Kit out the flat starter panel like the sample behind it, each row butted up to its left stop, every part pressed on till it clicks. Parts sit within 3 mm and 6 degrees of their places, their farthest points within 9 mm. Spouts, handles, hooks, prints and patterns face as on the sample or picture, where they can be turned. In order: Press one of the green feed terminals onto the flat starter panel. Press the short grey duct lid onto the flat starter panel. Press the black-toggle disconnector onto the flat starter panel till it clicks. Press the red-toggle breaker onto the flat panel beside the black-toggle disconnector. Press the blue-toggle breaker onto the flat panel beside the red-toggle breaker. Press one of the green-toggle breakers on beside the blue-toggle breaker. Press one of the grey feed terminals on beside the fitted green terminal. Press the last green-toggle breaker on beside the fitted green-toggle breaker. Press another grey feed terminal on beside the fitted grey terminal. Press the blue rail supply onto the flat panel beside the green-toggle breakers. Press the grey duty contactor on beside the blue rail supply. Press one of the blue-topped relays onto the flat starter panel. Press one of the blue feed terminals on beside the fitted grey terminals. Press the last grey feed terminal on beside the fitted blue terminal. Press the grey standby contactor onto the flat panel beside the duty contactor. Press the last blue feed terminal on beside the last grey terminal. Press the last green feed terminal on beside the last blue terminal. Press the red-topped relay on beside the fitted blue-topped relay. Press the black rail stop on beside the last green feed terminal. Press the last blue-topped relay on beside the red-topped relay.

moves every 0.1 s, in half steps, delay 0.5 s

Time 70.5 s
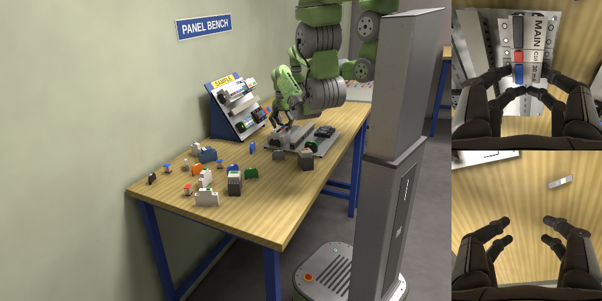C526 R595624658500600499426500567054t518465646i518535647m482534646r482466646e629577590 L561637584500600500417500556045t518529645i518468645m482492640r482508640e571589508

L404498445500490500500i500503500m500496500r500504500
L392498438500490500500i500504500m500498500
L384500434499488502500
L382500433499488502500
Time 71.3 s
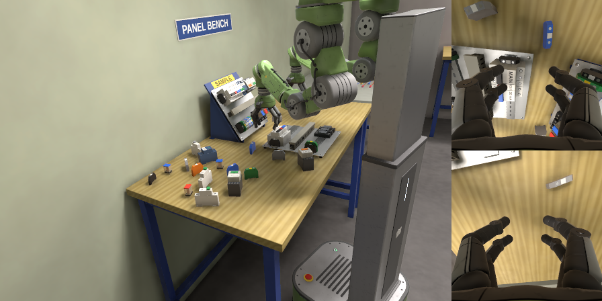C526 R595624658500600499426500567054t518465646i518535647m482534646r482466646e629577590 L537628571501600501413500549074t518544647i518455647m482456646r482544646e567585502

L410500397499488502500
L418498390498488503500e483498482
L427498384498488503500e487498478
L435498380499488502500
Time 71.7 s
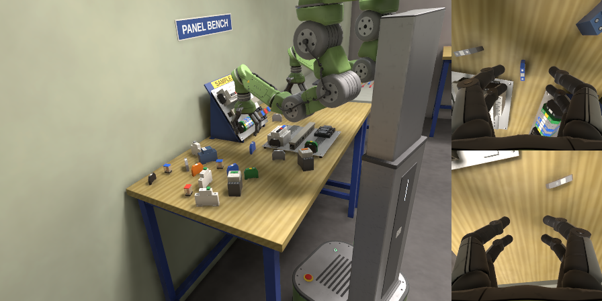C526 R595624658500600499426500567054t518465646i518535647m482534646r482466646e629577590 L514628557501600500409501541073t518544647i518456647m482456647r482544646e562586500

L446500376499488502500
L453498374499488502500
L460500371499488502500e490498477
L465500368499488502500e485498476
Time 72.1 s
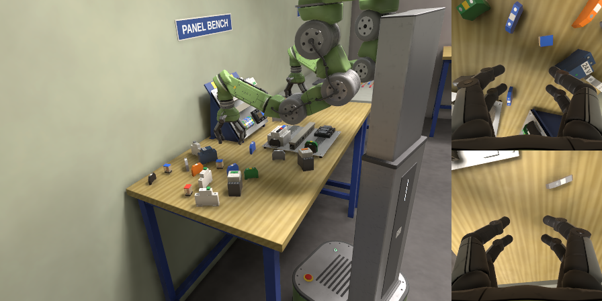C526 R595624658500600499426500567054t518465646i518535647m482534646r482466646e629577590 L495628536501600500406501533073t518544647i518456647m482456647r482544646e558586496

L468500367499488502500e481502475
L469500369497490500500e474504475
L470498377497490500500
L474502389497490500500
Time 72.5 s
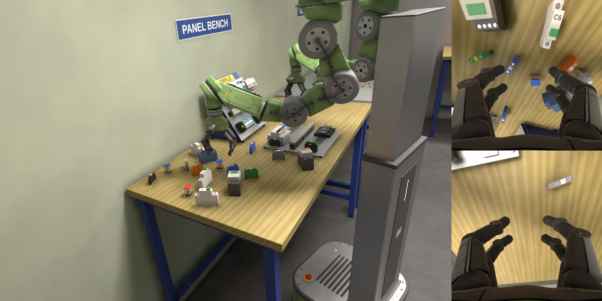C526 R595624658500600499426500567054t518465646i518535647m482534646r482466646e629577590 L484628511501600501403501525073t518544647i518456647m482456647r482544646e556586492

L479510411499492502500
L484518435499494502500
L492518461
L496512482
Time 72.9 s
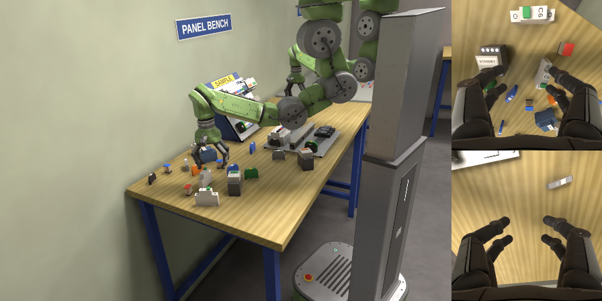C526 R595624658500600499426500567054t518465646i518535647m482534646r482466646e629577590 L477628484501600501402501518073t518544647i518456647m482456647r482544646e552586486

L499504494
hold
hold
L503498500
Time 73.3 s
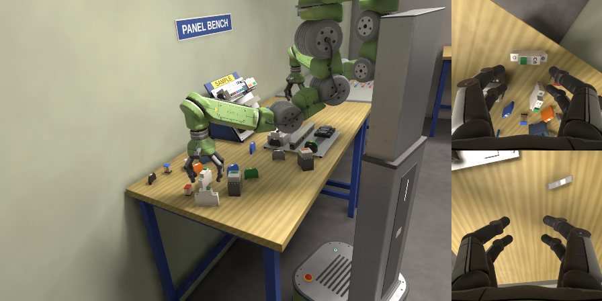C526 R595624658500600499426500567054t518465646i518535647m482534646r482466646e629577590 L473631467501600501401501512073t518544647i518456647m482456647r482544646e546587481

hold
L503498500
L504498501
hold
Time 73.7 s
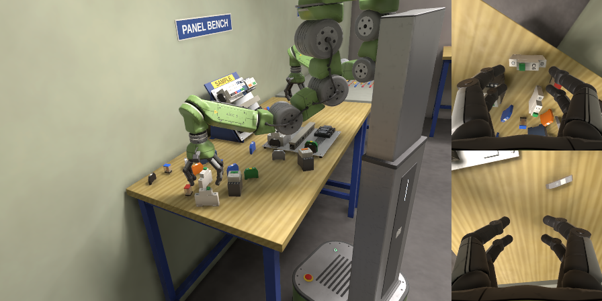C526 R595624658500600499426500567054t518465646i518535647m482534646r482466646e629577590 L472632466500600500401500512073t518544647i518456647m482456647r482544646e545588481

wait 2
R500500500t500494500i500506499m500507500r500493500 L500526503t500494500i500505500m500506500r500494500
R496500499500498500500t500489500i500511499m500512500r500488500 L499550504499500502500t500489500i500511500m500511500r500489500
R487504500500494500500t500487500i500514500m500514500r500486500 L500548503t500488500i500512500m500512500r500488500
R476510502500490500500t500491500m500510500 L500526500t500488500i500512500m500512500r500488500
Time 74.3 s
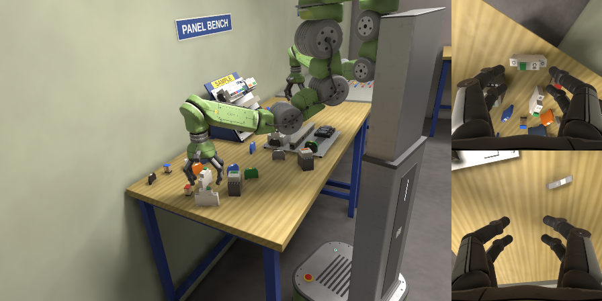C526 R595624658500600499426500567054t518465646i518535647m482534646r482466646e629577590 L473632466500600500401500512073t518544647i518456647m482456647r482544646e546588481

R460520503500486500500 L501510498t500488500i500512500m500512500r500488500
R448526506502482501500 Li500512500m500512500r500488500
R437532507502478501500 Lt500503500i500500499m500512500r500488500
R432536506502476501500 Lt500482494i500525491m500521492r500479492
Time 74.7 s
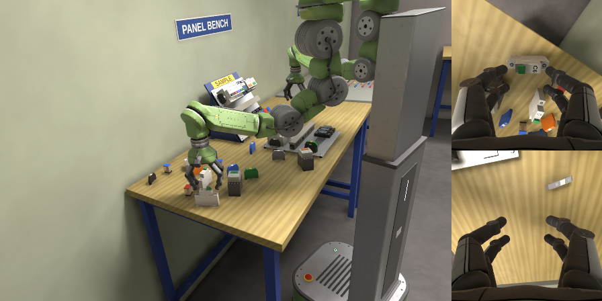C526 R594624658500600499425500566069t518457646i518542646m482542646r482458646e628577590 L472638467500600500401500512058t518536647i518462647m482463647r482537646e546590481

R434538505502476501500 Lt500465483i500547475m500539476r500461477
R438534506502478501500 L500496500t500454472i500558459m500546461r500455462
R452526504502482501500 L502484501t500456473m500534473r500467473
R468518503502488501500 L505466504t501455473i500561457m500534474r500466474
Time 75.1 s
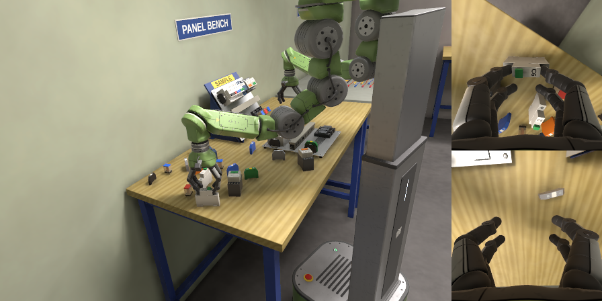C526 R585629659500600500418500558083t518450646i518550647m482549646r482451646e624577593 L472640467500600500401500512041t518527647i518470648m482477647r482523647e547592481

R484512501502492501500 L508434516
R494504501 L513406532500502500500t500456474
R500500500 L518396562500506500500
L526404588500508500500
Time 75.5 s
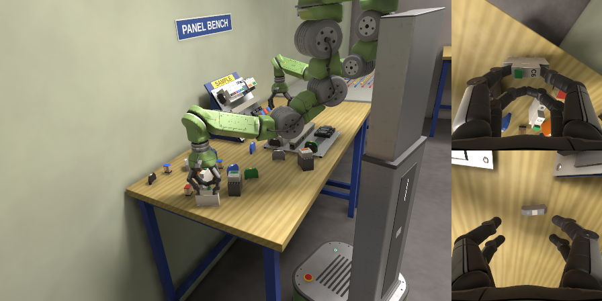C526 R571637661501600500410501544083t518450646i518550647m482549646r482451646e616577597 L472640467500600500401500512037t518525646i518471646m482496638r482505638e547592481

L530434613501510498500
L535466629501512498500
R503500500 L537490636501512498500
L539496637501512498500
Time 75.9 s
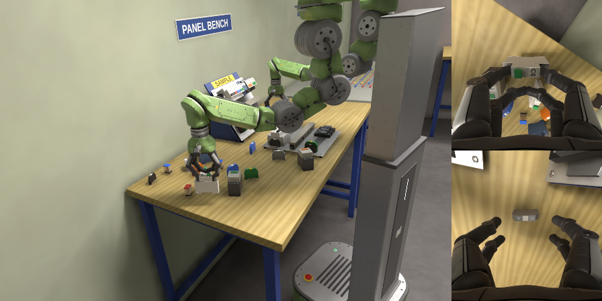C526 R568639661501600500408500539083t518450646i518550647m482549646r482451646e613576598 L473626472499600500401499513037t519525645i518471646m482496639r482505639e547587482

Re499498502 L541498637501512498500e508504529
L549500638501512498500
L557500634503512500500
L565500630503512500500
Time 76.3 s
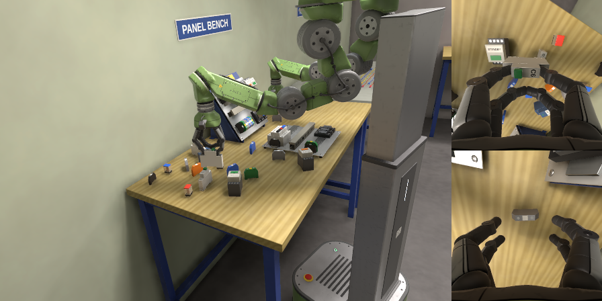C526 R568639661500600500408500539083t518450646i518550647m482549646r482451646e613576598 L480615495499600499402499521037t518525645i518471646m482496639r482505639e552578488

L575498623503512500500
L584498617501512498500
L596500611501512498500
L602500603503512500500
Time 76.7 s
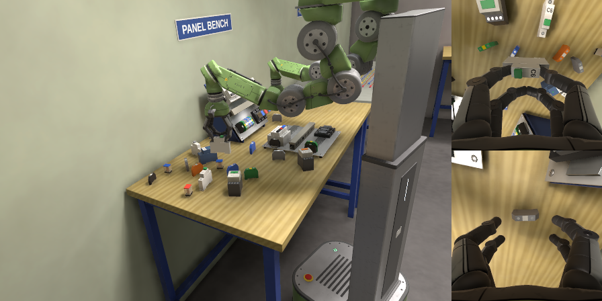C526 R568639661500600500408500539083t518450646i518550647m482549646r482451646e613576598 L488615523500600499404500529037t518525645i518471646m482496639r482505639e555578493

L611500592503512500500
L618498582501512498500
L623500579501514498500
L625500577501512498500
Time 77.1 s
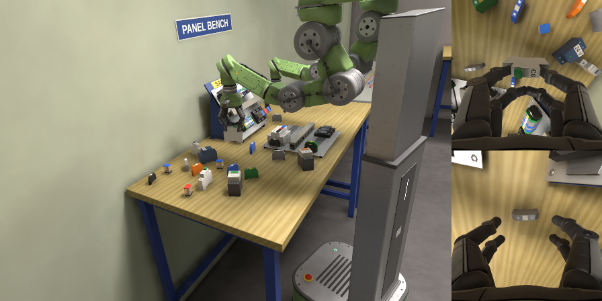C526 R568639661500600500408500539083t518450646i518550647m482549646r482451646e613576598 L504615548499600499407500537037t518524645i518471646m482496639r482505639e559576498

L623500576501512498500
L620498574501512498500
L612500568502512497500
L601498559502510497500
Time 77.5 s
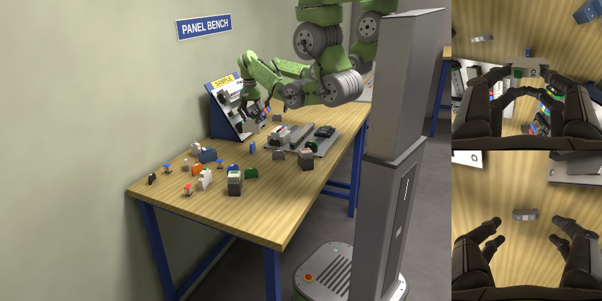C526 R568639661500600500408500539083t518450646i518550647m482549646r482451646e613576598 L526615566499600499410500544037t518524645i518471646m482496639r482505639e563575502

L577500544501508498500
L551498529
L528502513501502498500
L512504504
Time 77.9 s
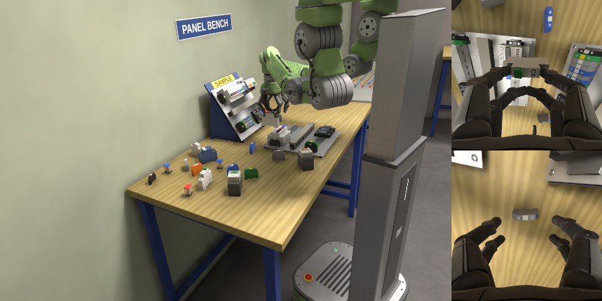C526 R568639661500600500408500539083t518450646i518550647m482549646r482451646e613576598 L551615581499600499415499552037t518524645i518471646m482496639r482505639e568573508

L503504500
hold
hold
hold
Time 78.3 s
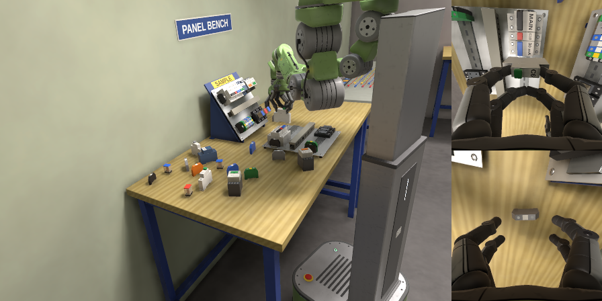C526 R568639661500600500408500539083t518450646i518550647m482549646r482451646e613576598 L565615590499600499417500556037t518524645i518471646m482496639r482505639e571572515

hold
hold
hold
L499500494
hold
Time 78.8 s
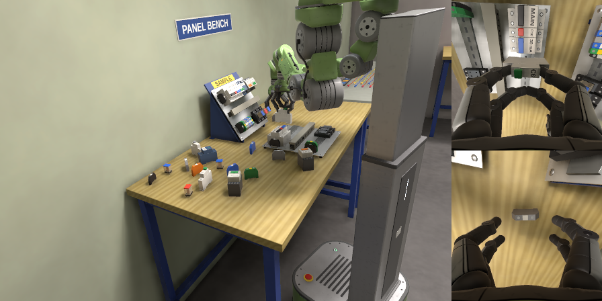C526 R568639661500600500408500539083t518450646i518550647m482549646r482451646e613576598 L565616591500600500417500556037t518524645i518471646m482496639r482505639e571572516

L498498496
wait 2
L501522496
L502544494
Re498496503 L502558494e499542494
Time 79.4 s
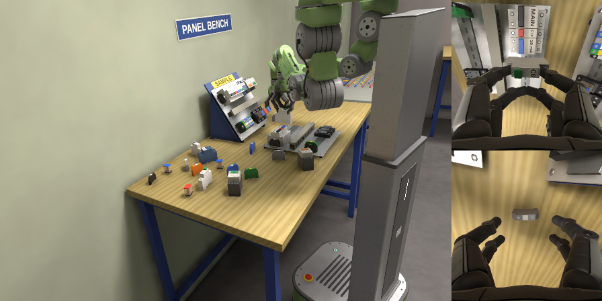C526 R568639661500600500408500539083t518450646i518550647m482549646r482451646e613576598 L565616590500600500417500556037t518524645i518471646m482496639r482505639e571572515

L500556497
L500556497
L500552497
L499540494
L498524493
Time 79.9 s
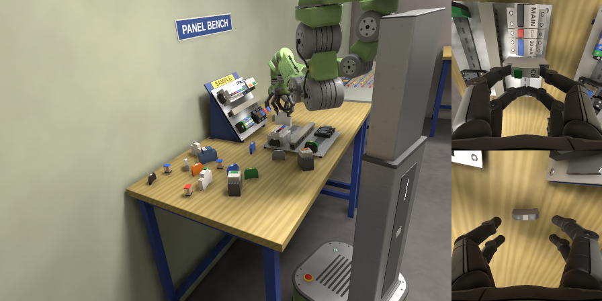C526 R568639661500600500408500539083t518450646i518550647m482549646r482451646e613576598 L565621590500600499417500556037t518524645i518471646m482496639r482505639e571575515

L498518493t501456475i500561456m500534473r500466473
L499524494
L498528496
L499536494
